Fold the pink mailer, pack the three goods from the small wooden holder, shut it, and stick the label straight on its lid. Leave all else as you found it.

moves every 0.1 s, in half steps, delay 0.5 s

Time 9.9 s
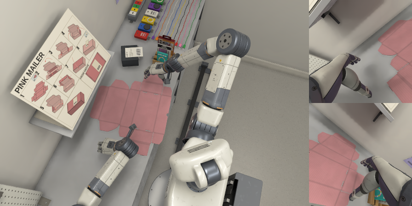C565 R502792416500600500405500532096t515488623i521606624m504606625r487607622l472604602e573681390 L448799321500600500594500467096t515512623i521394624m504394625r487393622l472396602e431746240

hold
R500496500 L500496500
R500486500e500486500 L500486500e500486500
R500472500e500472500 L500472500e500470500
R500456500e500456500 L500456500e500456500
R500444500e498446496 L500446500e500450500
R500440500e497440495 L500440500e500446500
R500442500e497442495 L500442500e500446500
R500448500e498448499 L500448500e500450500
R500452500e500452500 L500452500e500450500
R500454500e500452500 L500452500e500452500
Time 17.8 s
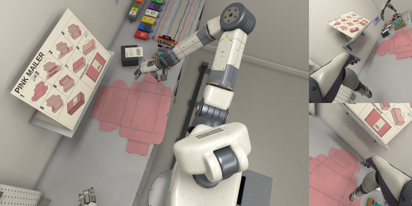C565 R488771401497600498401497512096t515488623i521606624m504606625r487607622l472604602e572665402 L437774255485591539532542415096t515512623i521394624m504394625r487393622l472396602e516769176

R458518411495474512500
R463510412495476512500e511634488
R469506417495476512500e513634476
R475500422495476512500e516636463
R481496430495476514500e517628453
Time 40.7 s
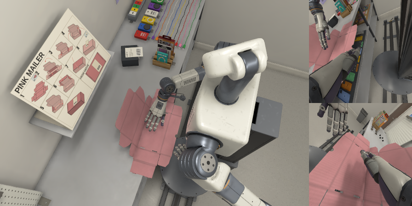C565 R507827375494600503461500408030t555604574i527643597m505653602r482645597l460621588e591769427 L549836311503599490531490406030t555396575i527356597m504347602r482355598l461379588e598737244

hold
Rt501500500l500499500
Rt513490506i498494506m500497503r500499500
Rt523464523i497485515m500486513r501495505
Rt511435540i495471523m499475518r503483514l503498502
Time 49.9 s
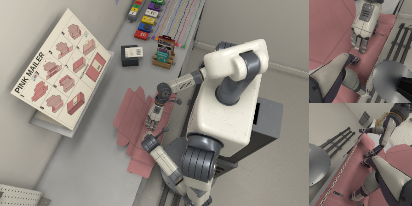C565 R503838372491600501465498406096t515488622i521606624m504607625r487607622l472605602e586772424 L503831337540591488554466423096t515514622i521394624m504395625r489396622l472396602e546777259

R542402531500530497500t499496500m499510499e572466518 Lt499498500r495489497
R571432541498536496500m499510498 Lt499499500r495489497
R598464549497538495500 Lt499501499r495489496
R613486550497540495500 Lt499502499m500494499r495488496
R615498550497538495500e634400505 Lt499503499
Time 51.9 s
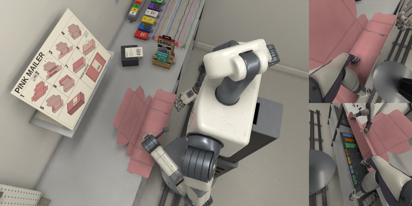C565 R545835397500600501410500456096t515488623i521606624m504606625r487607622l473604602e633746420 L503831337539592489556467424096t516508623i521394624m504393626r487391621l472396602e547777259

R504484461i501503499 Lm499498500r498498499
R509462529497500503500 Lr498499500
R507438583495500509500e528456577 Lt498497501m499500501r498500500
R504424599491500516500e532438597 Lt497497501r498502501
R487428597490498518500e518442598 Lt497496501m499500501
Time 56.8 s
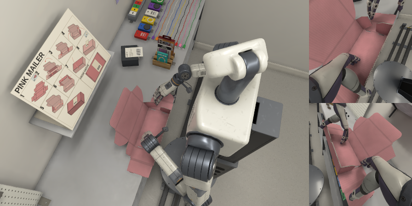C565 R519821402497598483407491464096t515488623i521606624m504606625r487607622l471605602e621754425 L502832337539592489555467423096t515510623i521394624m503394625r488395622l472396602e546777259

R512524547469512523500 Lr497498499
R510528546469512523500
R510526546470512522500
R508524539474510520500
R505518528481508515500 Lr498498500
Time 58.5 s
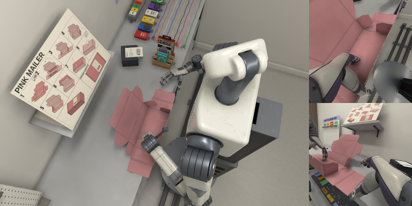C565 R526826424460569440413450501096t515488623i521606624m504606625r487607622l471605602e618762415 L502832337539592489556467424096t515510623i521394624m506393625r487393621l472396602e546777259

R466556475482494508500 Lm499506501
R465532470487498502500e456522499 Lm499506501r500503500
R469500468491502495500 Lm498506501r500503501
R472476478489506485500 Lm498506501
R470468489484508476500
R464474495478510467500 Lm499500500r500504502
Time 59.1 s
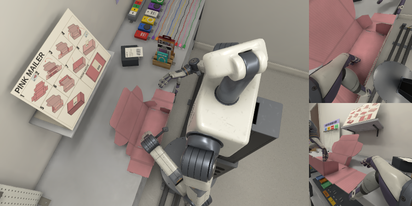C565 R522834422458561432416446503096t515488623i521606624m504606625r487607622l471605602e607769415 L502832338539591489555467423096t515508623i521397625m505394625r487395621l473399604e546777259

R462482498476510463500t503505502 Lm500498499r501504502
R465486501476512463500t503505502 Lm501497499r501505502
R472488502475512465500 Lr501505502
R479490500474512466500t502503501
R484492497474510466500 Lr501506502
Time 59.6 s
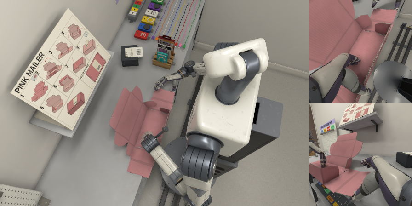C565 R515831418464558427410458512096t514485622i521606624m504606625r487607622l471605602e608768416 L502832337539592488556467424093t515507624i521398625m503401626r486395621l473400604e546777259

R484492494475510465500
R481492491473508464500t501500500e493476547
R472490486476504463500 Lr501507502
R457490479483496461500
R447490472487486460500 Lt497497500
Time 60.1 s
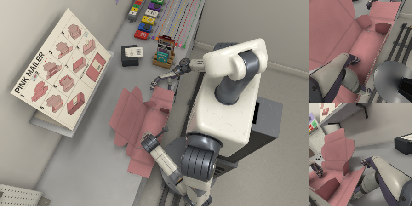C565 R509828417473551418404489525096t516490624i521606624m504606625r487607622l471605602e608764424 L502832337538592488556467424095t516507623i521398625m504398625r487395621l473399604e546777259

R443490469490482460500
R448492468492476464500t502500500 Lr501506501
R457494468497470470500
R465494467498464477500 Lt498498501
R471494467500460484500t502501500
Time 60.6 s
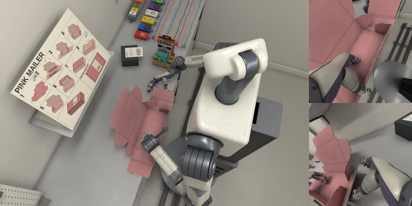C565 R503825413487543411406522524096t515488623i521606624m504606625r487607622l471605602e601759437 L502832337538592488556467424094t515507624i521398625m504398625r488397622l473399604e546777259

R475496465501458487500 Lm500500501
R476496466502456489500t502502500 Lr499503501
R485496466501470487500 Lr499502501
R500496466501494487500t502503500 Lr499500501
R519498466501520487500t501503500 Lt499496500r499499500
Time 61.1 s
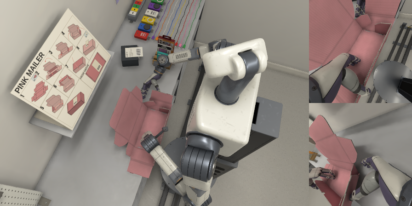C565 R495823405519540410410544500096t515487623i521606624m504606625r487607622l471605602e581759445 L502832337539591488555467424095t515508624i521398625m504398625r489399622l473399604e546777259

R529496470501534490500t501503501 Lr499497500
R534496474501542490500 Lm501500501r498497500
R534498474501544493500 Lr498496500
R528500474503544497500i499499501e576478508 Lt499498501r498495499
R521502476506544502500m499498501 Lt500499501r498494499
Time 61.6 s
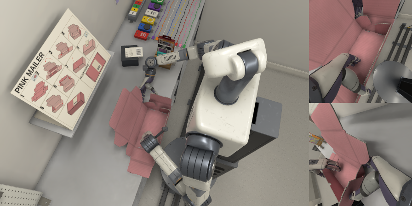C565 R494822398537537415416552487096t516490622i521606624m504606625r487607622l471605602e572760444 L502832337539591488555466424095t515508624i521398625m504398625r488401623l473399604e546777259

R515506476508542509500i500499500m499497501 Lm501500501
R513508476508542515500t499500500m499497501r500499500 Lr497493499
R513510476511538520500 Lr497492498
R513514476516532524500i500503499 Lr497491498
R511516478523524528500m500501500 Lr496491498
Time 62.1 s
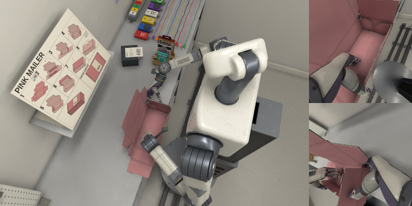C565 R499822392507538408418555516096t517492623i521606624m505608625r487608622l471605602e589756446 L502832337539591488555467424094t514507624i521398625m504398625r489401623l473399604e546777259

R509520481528516529500i500503499 Lt501497500m500499501r496491498
R506518487533514526500t497500500 Lr496490498
R502516494537514519500
R500512503535522509500t495501500
R499510510531530501500i502499501 Lr497490498
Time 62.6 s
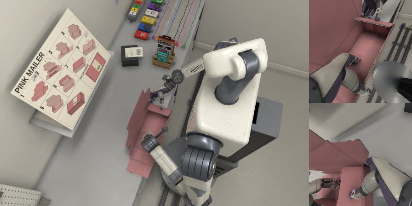C565 R500824388475546415419538544096t518492623i521606624m504606626r487607622l471605602e603757439 L503832337539591488555467424095t515507624i521398625m504398625r488400622l473399604e546777259

R501506511531534495500t493503500 Lr497490497
R506504508533532489500i501499500 Lm500499500
R511502502537528485500t494503500
R515502498538522480500e486486324 Lr498492498
R518502492540514479500t495502500i499500500e485480368
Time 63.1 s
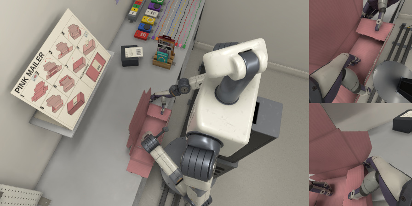C565 R500826388458560432423516562096t518489623i521607624m504607625r487607622l471605602e617765409 L503832337539591489555467424092t516505624i521398625m504398626r487398622l473399604e546777259

R516502488539502476500e490482417
R516502482539494476500t495501500e495486448 Lt499499500
R514502483538490475500e497490470 Lr498492499
R510502485531490479500e499494483
R507502492 Lt498499501
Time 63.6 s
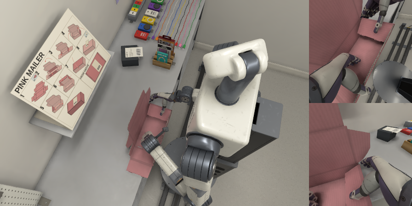C565 R503826389454580461439504579096t516492623i521606624m504607625r487607622l471605602e617765368 L503832337539591489555467424092t516505624i521398625m504397625r487396621l473399604e546777259

R503504497507496495500
Lr499492498
Lt499498500
Ri501499501
R499504502t496499499 Lr499493499
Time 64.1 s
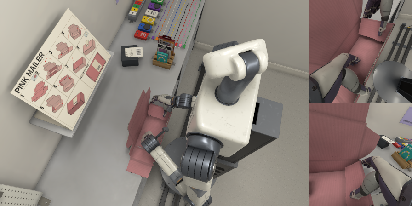C565 R506826386470593481435494576096t515493624i521606624m504607625r487607622l471605602e616763360 L503832337539591489555467424092t516505624i521398625m504397626r487397621l473399604e546777259

hold
Ri501498501
Rt497500500 Lm499499500
Rt497500500i501497501
hold
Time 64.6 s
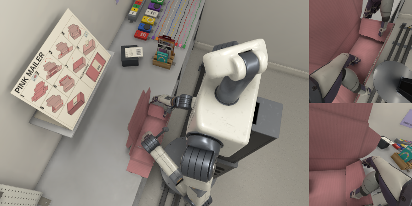C565 R507826386470594482434494575096t515493624i521607624m504607625r487607622l471605602e616763360 L503832337539591488555467424093t516506624i521398625m505397626r487396621l473399604e546777259

hold
Lt498499500
Re504502511
Rt498500500e511508539 Lm499500499r498493498
Re518514571
Ri500496501e516516594
Re511516603 Lr498494499
Ri500495501e505514607
Ri500495501e498512609
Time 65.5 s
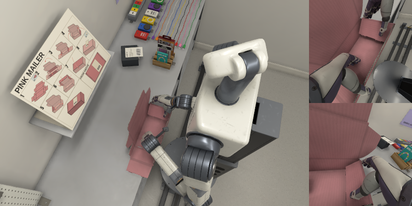C565 R507826386470594482435494575096t515493623i521606624m504607625r487607622l471605602e616763362 L503832337539591488556467424093t515506624i521398625m504397626r488397622l473399604e546777259

Ri500495502e489510610
Ri500492503e481508610
R498502499503500500500t498501500i501491502m500498500r500499500l500499501e473506604
R497504497512506495500i501491502e472512544
R495508493526512491500t498503501i501492502m500497500r500497500l501498501
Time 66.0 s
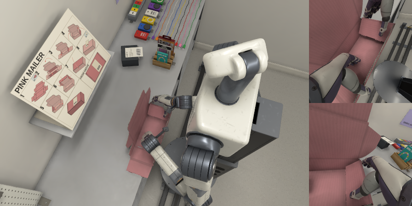C565 R507826386470594482435494575096t515492623i521604624m504607625r487607622l471605602e619767385 L503832337539591488556467424093t515506624i521398625m503397625r488397621l473399604e546777259

R494508489535518488500
R492508491539518489500t498504501i501494502m500498500r500498500l500499500e462526437 Lt499498500
R492510493542516489500e452526464
R494512498543512490500i501495501e453522475
R500514500539500492500i501496501 Lr498495500
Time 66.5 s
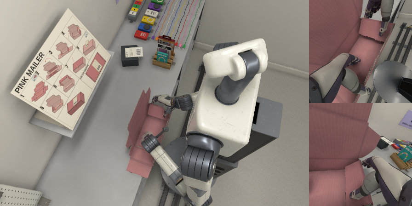C565 R507827386471595487437491577095t515492623i520598626m504605625r487606622l472603603e613769400 L503832337539591488556467424093t515506624i521398625m503397625r487397621l473399604e546777259

R505514504536486492500i501498500 Lt499499501m501500501
R509512508528470492500t500502500i501499500
R509508511519462493500i500499500 Lt499499500
R509504514509456492500 Lt499498500
R509502514504454493500i500499500
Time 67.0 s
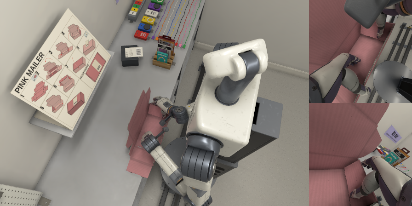C565 R506828387479596521446471579091t514494624i521596627m504603625r487603622l473598605e605774390 L503832337539591488556467424092t515505624i521398625m503397625r487397621l473399604e546777259

R509500514499452492500
R508500512498454493500i501498501 Lr498494499
R505500510498468496500t491500500i502497501
R505500507500482497500t487499500i503495502 Lr498494498
R503502503t486499500
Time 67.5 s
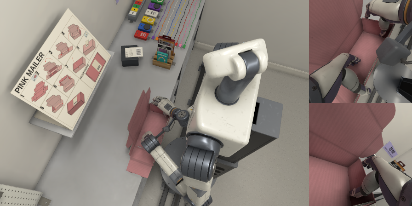C565 R508829389477592532427462557090t517496624i521599626m504603625r487603622l473598605e608771402 L503832337539592488556467424093t516506624i521398625m504398626r488397622l473399604e546777259

Rt484499500 Lt497498500
Rt482500500i505494502 Lm499500500
Rt480500499
Rt478501499i506494502
R502502501503498500500t476501499e498500506
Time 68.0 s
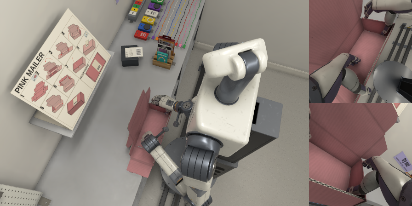C565 R509829391473593525415464540091t529497624i517602625m504603625r487603622l473598605e610768413 L503832337539591489555467424093t517506624i521398625m505397625r488397622l473399604e546777259

R501502498506510502500t475501499i507494502e496508480 Lt497499500r497495500
R500502497511518509500t475502499i507495502 Lm499501500
R498500496515518516500t475503498i507495502 Lt496499500
R495496496520510523500t477503497i506496501
R494494498525498527500 Lr497496499
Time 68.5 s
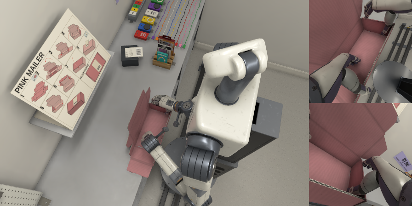C565 R509829391473593525416464540091t527496624i517602625m504603625r487603622l473599605e610768412 L503832337539591489555467424093t516505624i521398625m504397625r488397621l473399604e546777259

R494496498520490523500t481505498i505499500 Lm501500500
R496498502515490513500t484506499
Rt486507499i502500500 Lr497497500
Ri499501500
Rt488507499i496503499 Lr497498500
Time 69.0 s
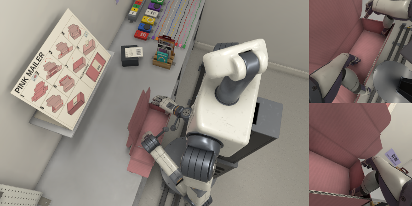C565 R508828389466587537428451549092t515494624i522599626m504603625r487603622l473599605e609771403 L503832337539591489555467424092t515505624i521398625m503398625r488396622l473399604e546777259

Rt489507500i495503499
Rt490507500 Lr497499500
R501506508503496500500 Lr497499501
R501510508495490493500t491506500
R502514510486484485500t492506500
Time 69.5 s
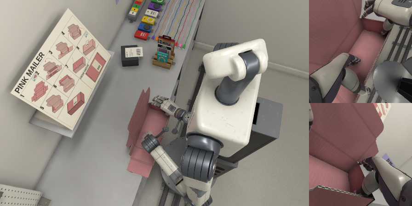C565 R507827388458581541431442543095t511491623i526600626m504603625r487603622l473599605e608771403 L503832337539591489555467424093t515506624i521398625m504398625r488395621l473399604e546777259

R502520507480486480500 Lr496500501
R502526504479490479500t493503499
R499530502483492480500i501495502
R500532500490490484500t494500499i502490504 Lr497501500
R499530502i503484506
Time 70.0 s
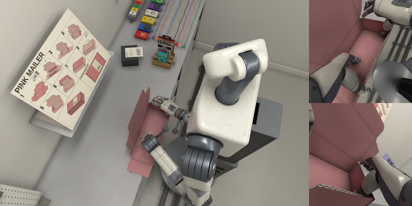C565 R508828388459583537428446543094t511493624i521602625m504603625r487603622l473599605e609770406 L503832337539591489555467423093t516505624i521398625m504398625r488396621l473399604e546777259

R500526500t495498499i506480508
Rt495498499i507477509 Lr497502501
Rt495499499i508475509
Ri508473509m501500500 Lr498502501
R501516493499496492500i509471509 Lr498502502
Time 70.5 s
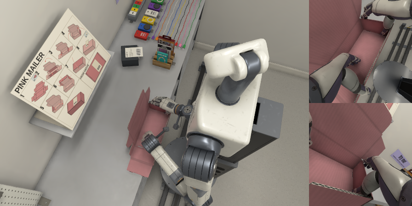C565 R508830388466591524421458544096t512499624i516616619m503603625r487603622l472599605e610769409 L503832337539592489555467423093t515505624i521398625m504398625r487395621l473399604e546777259

R501500487507506495500t495500500i509470509 Lr498503502
R500480482513516498500t495501500i509468507m501499500r500499500
R500462479508518494500i507469506e501510456 Lt498498500
R499450480495512490500t497502501i505486503r500498500l500501500e505504473
R499452486481502486500t498502501i504496500m500499500r500499500e508496499
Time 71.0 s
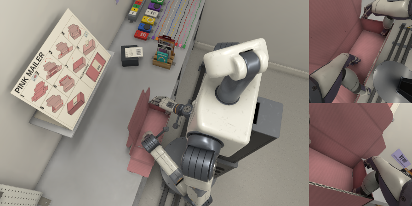C565 R508830389466591524421458545096t515496624i516611622m503602625r487603622l472600605e610769409 L503832338539591488555467423093t515506624i521398625m504398625r487396621l473399604e546777259

R500464494470494482500t499502501i503502499m500498500r500498500 Lr499499500
R499474504465490483500i500507498r500499500
R500476506462488483500t499500500i498508498m499500500r500499500l500499500 Lr499499500
R502478507462486483500i498507499m500499500 Lt499498500
R503476508465484483500t500498500i498505499m500499500 Lr499498500
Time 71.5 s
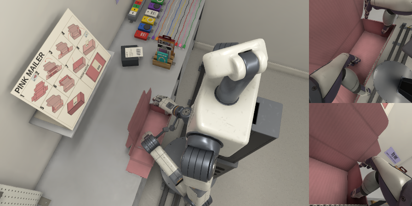C565 R508822386472592528426461555086t514494625i523588628m504602625r487601622l472600604e610771401 L503832337539592489555467423093t514506623i521398625m504398625r487399622l473399604e546777259

R508478515469478484500m501500500l500501500 Lt500499501
R514478523475472486500t501498500i500503500m500502500r500502500l500502500 Lr499497500
R522482533484464491500i500502500
R525484538493462496500t501498500i500502500m500502500r500502500l500501500
R522488533496466499500m500501500 Lr499496500
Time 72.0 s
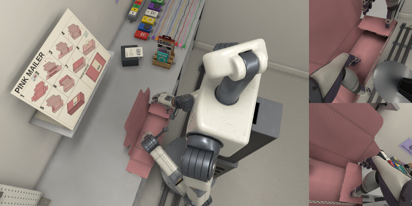C565 R510817386485599498417488555090t514494625i521599626m504600625r487600622l472599604e611767413 L503832337539591488555467424092t514505623i521398625m504398625r487399622l473399604e546777259

R516492524498476499500
R509496514500486500500 Lt501496501r500495499
R503498508500492500500
hold
Lr499494499
